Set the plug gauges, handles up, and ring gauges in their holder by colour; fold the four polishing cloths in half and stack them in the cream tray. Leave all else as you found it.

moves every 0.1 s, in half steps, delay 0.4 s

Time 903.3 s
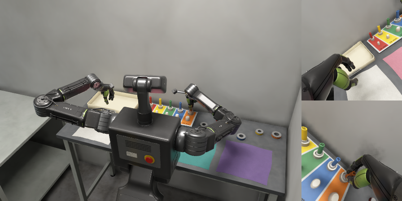C535 R548778621502600504522496597004t515534624i524552625m506556624r490543556l478541551e589746535 L422756613500600500465500406029t515475625i524432625m506431626r490460566l479461560e359709537

Rt500498500i500501500m500501500
Rt500496500i500503500m500503500
Rt500494500i501509500m500507500r500500501l500500501
Rt500490500i501517500m500511500r500500503l500500503
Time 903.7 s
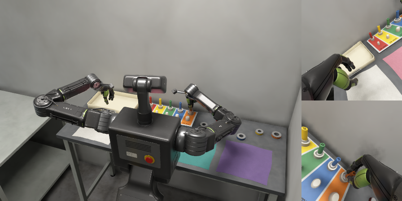C535 R548778621502600504522496597005t515534624i525552625m506557624r490543556l478541551e589746535 L422756613500600500465500406029t515475625i524432625m506431626r490460566l479461560e359709537

Rt500495500i499513500r500499504l500499503
Rm501504500r500498507l501498505
Rr500499504l500499503
Rr500501503l500500503
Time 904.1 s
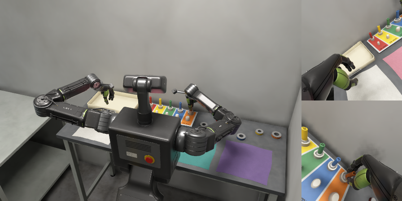C535 R548778621502600504522496597016t515529624i525558625m506562625r490542556l478541551e589745535 L422756613500600500465500406029t515475625i524432625m506431626r490460566l479461560e359709537

Rr500500502l500500502
Rr500499503
hold
Rl501500501
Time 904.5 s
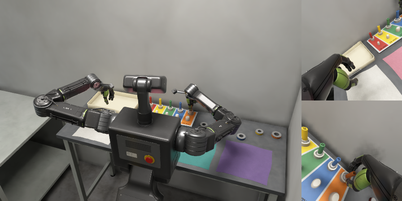C535 R548778621502600504522496597028t515525624i524569625m507568625r490542563l478540557e589746535 L422756613500600500465500406029t515475625i524432625m506431626r490460566l479461560e359709537

hold
R503496496
R503488496l500499501
R500478498
R500468498
R501462496
R503456492
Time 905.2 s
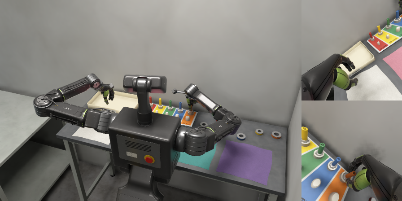C535 R548778621502600503522496597028t515525624i524569625m507568625r490540566l479540559e589745535 L422756613500600500465500406029t515475625i524432625m506431626r490460566l479461560e359709537

R509456485t500491500i500509500m500509500
R516468474t500482500i500518500m500518500
R525482462498502502500
R531496450t500490500
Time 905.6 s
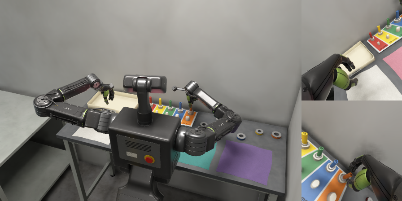C535 R548772621502600504522496597028t515525624i524569625m507568625r490540566l479539560e589742536 L422756613500600500465500406029t515475625i524432625m506431626r490460566l479461560e359709537

R534504445498502502500
R536508443498504502500
R536508441498504502500
R534508441498502502500
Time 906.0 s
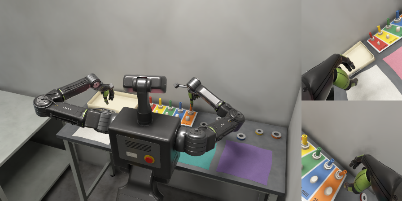C535 R552766615502600503523497597061t515509624i524585626m507585625r490540566l479539560e595740531 L422756613500600500465500406029t515475625i524432625m506431626r490460566l479461560e359709537

R534510445498502502500
R530518452498502502500e522514453
R525526462
R514536474498502500500
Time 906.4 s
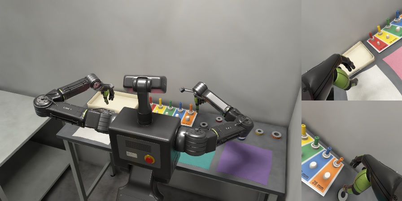C535 R559768604501600502525498597064t515507624i524587625m507586625r490540566l479539560e601741523 L422756613500600500465500406029t515475625i524432625m506431626r490460566l479461560e359709537

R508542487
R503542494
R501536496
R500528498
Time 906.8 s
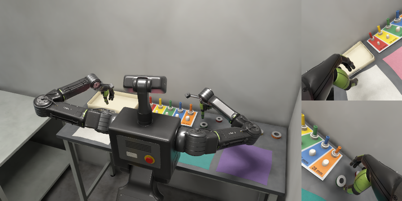C535 R565772594500600501526499597064t515507624i524587625m507586625r490540566l479539560e607743512 L422756613500600500465500406029t515475625i524432625m506431626r490460566l479461560e359709537

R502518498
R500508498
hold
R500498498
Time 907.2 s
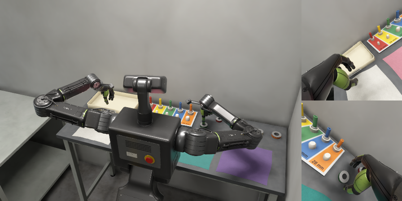C535 R566782592500600500527500596064t515507624i524587625m507586625r490540566l479539560e607747509 L422756613500600500465500406029t515475625i524432625m506431626r490460566l479461560e359709537

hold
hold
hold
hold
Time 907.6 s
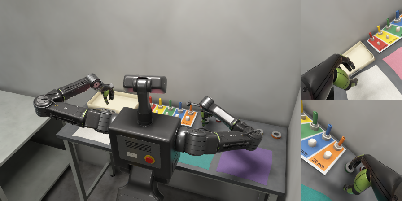C535 R566784592500600500527500596064t515507624i524587625m507586625r490540566l479539560e607748509 L422756613500600500465500406029t515475625i524432625m506431626r490460566l479461560e359709537

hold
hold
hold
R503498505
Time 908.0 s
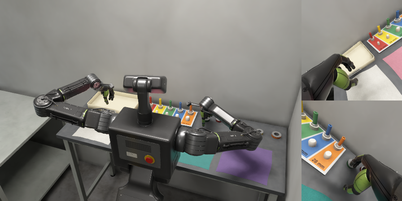C535 R566784592500600500527500596064t515507624i524587625m507586625r490540566l479539560e607748509 L422756613500600500465500406029t515475625i524432625m506431626r490460566l479461560e359709537

R506500511500502500500
R509500520500504500500
R512502526500506500500
R514502535502506500500
R515504541502506500500
R516502537500506500500
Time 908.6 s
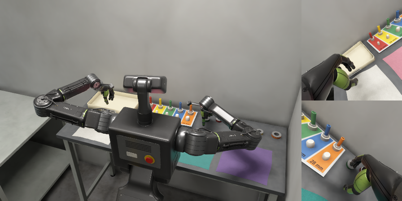C535 R567784595500600500529500596064t515507624i524587625m507586625r490540566l479539560e606748510 L422756613500600500465500406029t515475625i524432625m506431626r490460566l479461560e359709537

R513500531500506500500
R509500522
R506500513502504500500
R505500505
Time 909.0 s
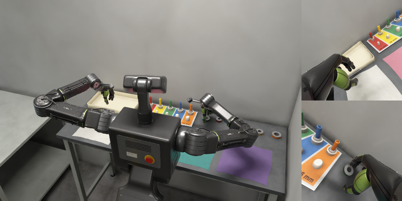C535 R570785603500600500532500595064t515507624i524587625m507586625r490540566l479539560e604748514 L422756613500600500465500406029t515475625i524432625m506431626r490460566l479461560e359709537

hold
hold
hold
R500500498
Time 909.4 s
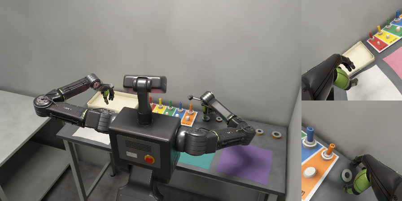C535 R572785608500600500536500593064t515507624i524587625m507586625r490540566l479539560e602748518 L422756613500600500465500406029t515475625i524432625m506431626r490460566l479461560e359709537

R500504498
R500510498
R502510498
R502510498
R500510498
R501510496498498500500
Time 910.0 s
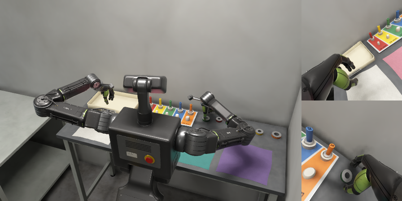C535 R572786608500600500536500593064t515507624i524587625m507586625r490540566l479539560e601748518 L422756613500600500465500406029t515475625i524432625m506431626r490460566l479461560e359709537

R501508496
R500508498500500500500
R500510498
R502508498
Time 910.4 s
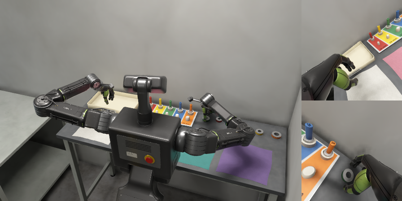C535 R572788608500600500536500593064t515507624i524587625m507586625r490540566l479539560e601749518 L422756613500600500465500406029t515475625i524432625m506431626r490460566l479461560e359709537

R502506498
hold
R500500498
hold
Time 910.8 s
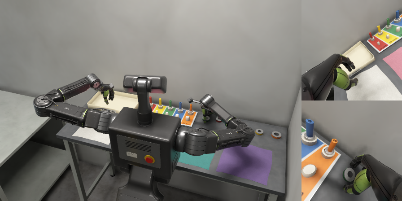C535 R572791608500600500535500594064t515507624i524587625m507586625r490540566l479539560e601750518 L422756613500600500465500406029t515475625i524432625m506431626r490460566l479461560e359709537

hold
Rt500505500i500497500m500497500
Rt500506500i500495500m500495500
Rt500506500i500495500
Rt500505500i500495500m500495500
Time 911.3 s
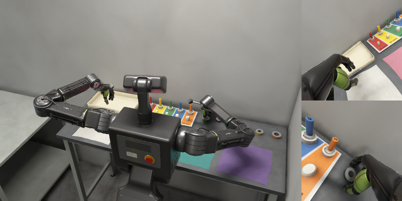C535 R572792608500600500535500594064t515507624i524587625m507586625r490540566l479539560e601750518 L422756613500600500465500406029t515475625i524432625m506431626r490460566l479461560e359709537

Rt500504500i500495500m500495500
Rt500504500i500495500
Rt500504500i500495500m500496500
Rt500504500i500495500m500496500
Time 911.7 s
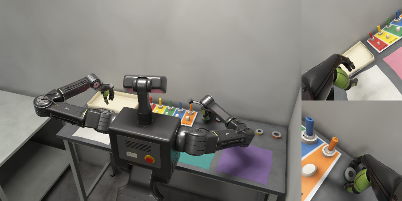C535 R572792608500600500535500594054t515513624i524582625m507582625r490540566l479539560e601750518 L422756613500600500465500406029t515475625i524432625m506431626r490460566l479461560e359709537

Rt500503500i500495500m500496500
Rt500499500i500495500m500496500
Ri500499500m500496500
Rt500503500i499498500m500499500
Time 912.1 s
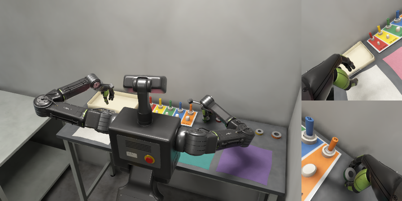C535 R572792608500600500535500594043t515517624i524576625m507576625r490540566l479539560e601750518 L422756613500600500465500406029t515475625i524432625m506431626r490460566l479461560e359709537

Rt501513498i499495499m500497499r500500498l500501498
Rt502521496i499491498m499494498r500500497l501500497
Rt502522495i499489497m499491497l501500497
Ri499488497r500500497l501501497
Rt501515497i499490498m500493498r500500497l501500498
Rr500500497l500500498
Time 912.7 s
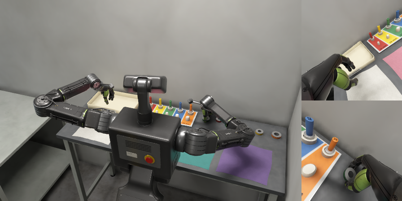C535 R572792608500600500535500594039t515519624i524573626m507573625r490540565l479539558e601750518 L422756613500600500465500406029t515475625i524432625m506431626r490460566l479461560e359709537

Rr500500497l500500498
Rl500500498
R500490498r500501497l500501498
R500482498
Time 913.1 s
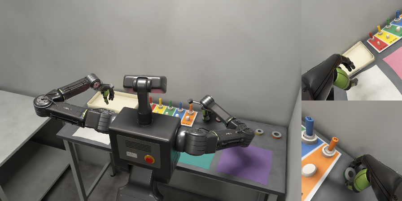C535 R572792608500600500535500594037t515520624i524572625m506572625r491540561l479540555e601751518 L422756613500600500465500406029t515475625i524432625m506431626r490460566l479461560e359709537

R502468498
R503458496t500515497r499501499l500501499
R497452495500498500500t501518496i499490498m500492498
R491452492t501520496i499489498m500491498r499501499l500501499
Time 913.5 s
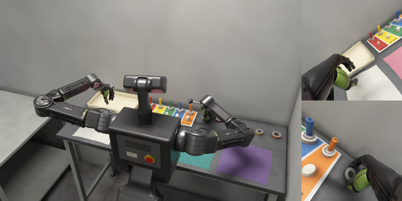C535 R572791608500600500535500594037t515520624i524572625m506572625r491541557l479540552e601750518 L422756613500600500465500406029t515475625i524432625m506431626r490460566l479461560e359709537

R476458484500494500500t501522495i499488497m500490497r500502499
R462470475500488500500
R451482467500484500500t502522495
R443490462500482500500
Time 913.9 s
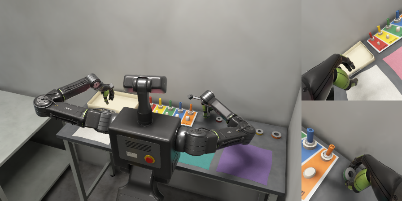C535 R571782607500600500534500594037t515520624i524572625m506572625r490542556l478541551e602746519 L422756613500600500465500406029t515475625i524432625m506431626r490460566l479461560e359709537

R441494466500482500500
R440496474500482502500
R437496487500484502500e482512521
R437496504500486500500
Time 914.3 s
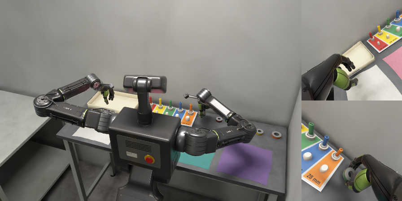C535 R560777601501600500524500597037t514520624i524572625m506572625r490543556l478542551e602745519 L422756613500600500465500406029t515475625i524432625m506431626r490460566l479461560e359709537

R437496516500488500500
R436496522500488500500
R435496526502488502500
R435496526502488502500
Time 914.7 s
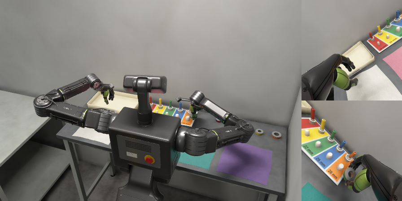C535 R547777598500600500512500599037t514520624i524572625m506572625r490543556l478542551e599747523 L422756613500600500465500406029t515475625i524432625m506431626r490460566l479461560e359709537

R437498524500488500500
R435496524500488500500
R437496524502490500500
R439498526502490500500e449504536
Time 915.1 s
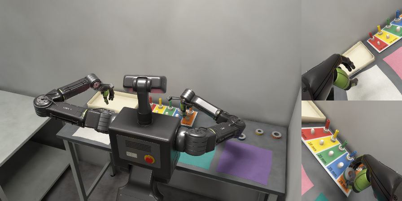C535 R534777603500600500504500600037t514520624i524572625m506572625r490543556l478542551e593747531 L422756613500600500465500406029t515475625i524432625m506431626r490460566l479461560e359709537

R446498532500492500500
R458500535
R473504530502498500500
R485508520t504522495i498488498
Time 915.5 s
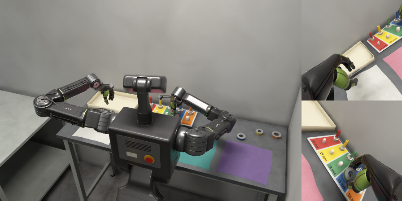C535 R518777610500600500494500600037t514520624i524572625m506572625r490543556l478542551e580747541 L422756613500600500465500406029t515475625i524432625m506431626r490460566l479461560e359709537

R494512509
R498514502
R500510498
R501504496
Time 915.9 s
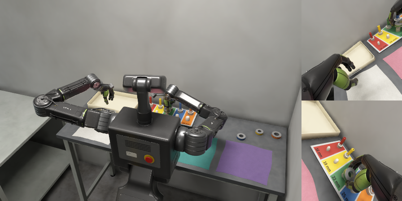C535 R511779617500600500492500600037t515520624i524572625m506572625r490543556l478542551e573746546 L422756613500600500465500406029t515475625i524432625m506431626r490460566l479461560e359709537

hold
hold
R502498498t501522495
R504500499
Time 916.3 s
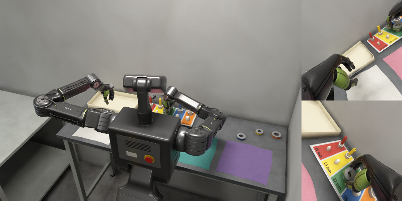C535 R511781618500600500492500600037t516520624i524572626m506572625r490543556l478542551e572747546 L422756613500600500465500406029t515475625i524432625m506431626r490460566l479461560e359709537

R506504499
R505506497
R503508496
R500506498
R500506498
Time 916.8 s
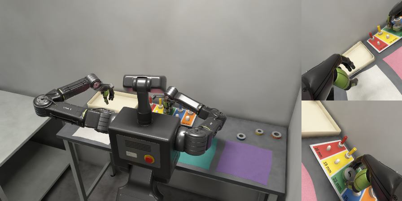C535 R511782618500600500492500600037t516520624i524572626m506572625r490543556l478542551e573748546 L422756613500600500465500406029t515475625i524432625m506431626r490460566l479461560e359709537

R501506496
R501508496
R500508498t500522495
R500506498
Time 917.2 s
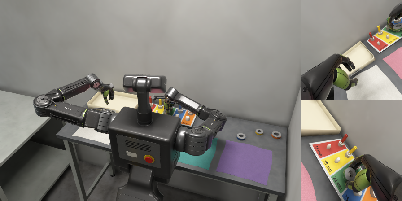C535 R512784618500600500492500600037t516520624i524572626m506572625r490543556l478542551e573749545 L422756613500600500465500406029t515475625i524432625m506431626r490460566l479461560e359709537

R500506498
R502506498
R503508496
R503508496
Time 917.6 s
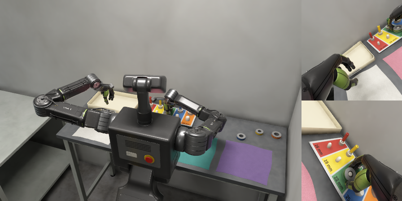C535 R511787618500600500492500600037t515520624i524572626m506572625r490543556l478542551e573750545 L422756613500600500465500406029t515475625i524432625m506431626r490460566l479461560e359709537

R500506498
R500506498
R500496498
hold
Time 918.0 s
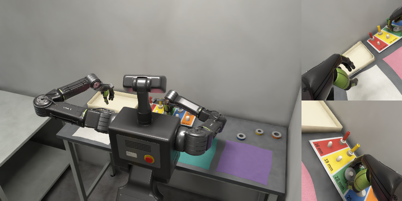C535 R511789618500600500492500600037t514520624i524572626m506572625r490543556l478542551e573751544 L422756613500600500465500406029t515475625i524432625m506431626r490460566l479461560e359709537

R502498498
hold
hold
hold
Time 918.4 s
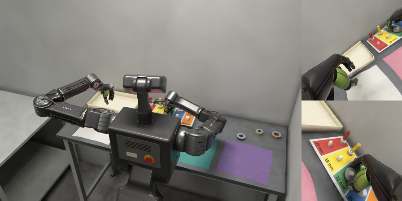C535 R511789618500600500492500600037t514520624i524572626m506572625r490543556l478542551e573751545 L422756613500600500465500406029t515475625i524432625m506431626r490460566l479461560e359709537

Rt502520495i499489497m500492497
Rt501509499i499495499m500496499
Rt500499500i500501500m500501500
Rt500497500i500503500m500502500
Rt500496500i500504500m500504500
Rt500495500i500507500m500506500r500499502l500499501
R500498498t500497500i500505500r500498506l501498505
Rt501499500i500502500m500502500r500499504l500499504
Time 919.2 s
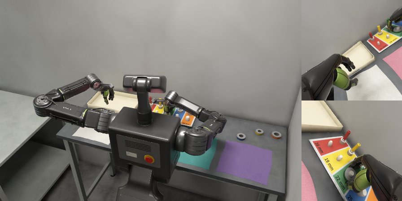C535 R512789618500600500492500600040t514518624i524573626m506573625r490543556l478542551e573751545 L422756613500600500465500406029t515475625i524432625m506431626r490460566l479461560e359709537

Rt501501500r500497504l500499503
Rr500498504l500500502
hold
Rl500500502
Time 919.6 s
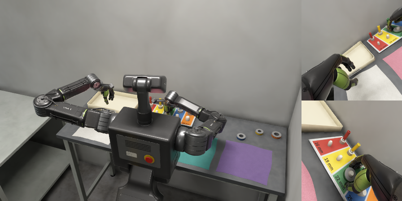C535 R512789618500600500492500600050t514514624i524580626m506579625r490541560l479540554e573751545 L422756613500600500465500406029t515475625i524432625m506431626r490460566l479461560e359709537

Rr500500502
Rl500500502
R500490498r500501501
R500480498r500501501l501500501
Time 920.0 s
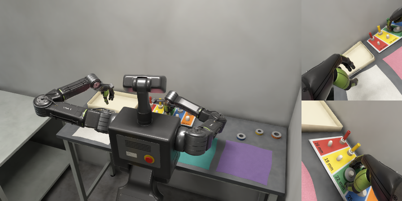C535 R512789618500600500492500600049t515515624i524579626m506579625r490539564l478540557e573751545 L422756613500600500465500406029t515475625i524432625m506431626r490460566l479461560e359709537

R501466496l501499501
R503456494
R512452490500506500500
R522456477500512500500
R539468462500518500500
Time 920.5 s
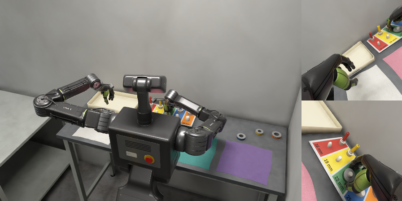C535 R511787618500600500492500600049t515515624i524579626m506579625r490540566l478540559e573750545 L422756613500600500465500406029t515475625i524432625m506431626r490460566l479461560e359709537

R555482450500524500500
R567492450500528500500e542510466
R574496456498530500500
R579498463498530500500
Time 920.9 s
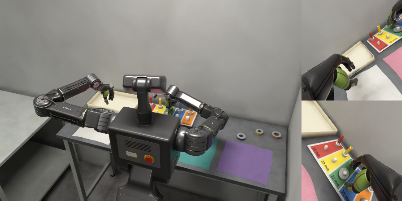C535 R515777614500600500498500600049t515515624i524579626m506579625r490540566l479539560e575745545 L422756613500600500465500406029t515475625i524432625m506431626r490460566l479461560e359709537

R583500467498530500500
R582500469500530500500
R582498471500530500500t500498500i500502500m500503500
R582498471498528500500t500497500i500503500e535502459
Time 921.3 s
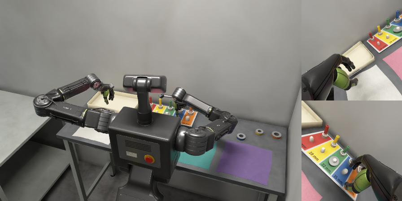C535 R532776604500600500522500597049t515515624i524579626m506579625r490540566l479539560e587746536 L422756613500600500465500406029t515475625i524432625m506431626r490460566l479461560e359709537

R584498471498528500500e534504457
R584500482500526500500
R584500496500524498500
R584502510500520498500
